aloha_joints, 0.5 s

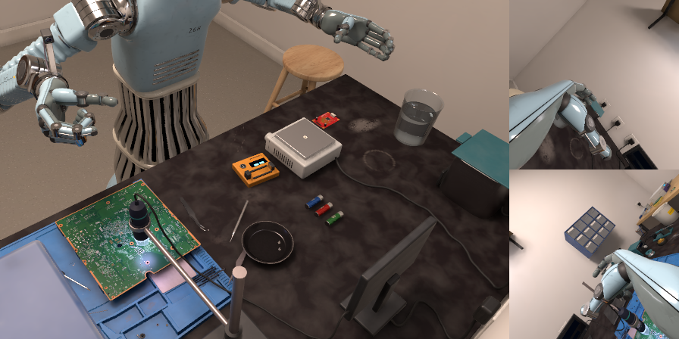R joints -16 47 49 143 37 -34 120, 467 -385 300, 73 68 6, 68 -73 11, 45, tips 16 41 127, 16 134 127, 7 69 82, -9 63 72, -21 61 63. L joints -20 56 35 144 20 -32 138, 492 325 231, 65 -76 -2, -76 -65 2, 108, tips 16 -23 126, 25 -155 127, 7 -155 127, -11 -156 122, -28 -156 103. Torso joints 233. Camera 1075 -618 795, -50 51 -70, 66 75 8
[-0.353, 0.977, 0.603, 2.510, 0.351, -0.552, 2.408, 1.00, 0.016, -0.023, 0.126, 0.025, -0.155, 0.127, 0.007, -0.155, 0.127, -0.011, -0.156, 0.122, -0.028, -0.156, 0.103, -0.279, 0.814, 0.863, 2.498, 0.638, -0.596, 2.093, 0.41, 0.016, 0.041, 0.127, 0.016, 0.134, 0.127, 0.007, 0.069, 0.082, -0.009, 0.063, 0.072, -0.021, 0.061, 0.063, 0.233]

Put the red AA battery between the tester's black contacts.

[-0.352, 0.977, 0.603, 2.511, 0.351, -0.552, 2.408, 1.00, 0.016, -0.023, 0.126, 0.025, -0.155, 0.127, 0.007, -0.155, 0.127, -0.011, -0.156, 0.122, -0.028, -0.156, 0.103, 0.199, 1.026, 0.486, 2.442, 0.410, -0.926, 2.211, 0.33, 0.016, 0.035, 0.129, 0.016, 0.110, 0.127, 0.007, 0.069, 0.081, -0.009, 0.063, 0.072, -0.020, 0.061, 0.063, 0.232]
